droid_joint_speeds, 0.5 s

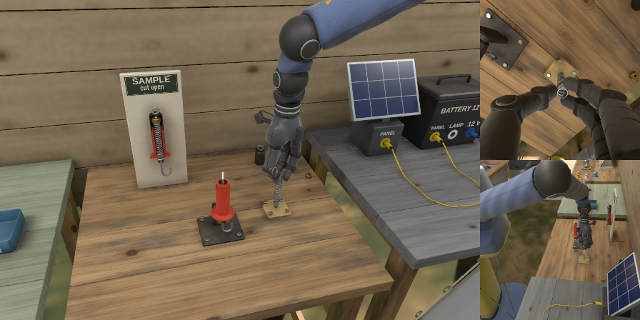R joints 120 28 -127 117 -59 14 -121, 678 -122 131, 0 0 -100, 43 -91 0, 5, tips 0 -15 176, 15 14 178, -15 12 178. Torso joints 630. Base. Camera 60 318 678, 74 -38 -56, -44 -90 3

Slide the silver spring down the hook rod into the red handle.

[0.23, -0.05, 0.15, 0.00, -0.12, 0.30, 0.06, 1.00, 0.000, 0.005, 0.000, 0.000, -0.002, -0.001, 0.000, -0.002, -0.001, -0.001, 0.000, 0.000, 0.002]
